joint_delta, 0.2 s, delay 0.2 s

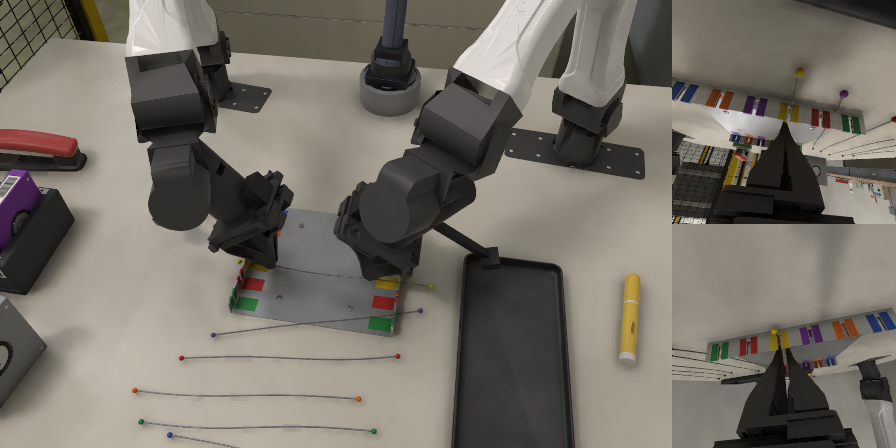R joints 26 23 104 38 54 -65, 386 -65 17, -7 62 -79, -99 -11 0, 6. L joints 28 16 113 28 60 -49, 374 69 18, 6 -60 -80, 99 11 -1, 0. Camera 782 172 604, -62 -22 -76, -30 95 -4

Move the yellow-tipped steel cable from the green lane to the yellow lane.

R500502496502502500534 L500500500500500500531
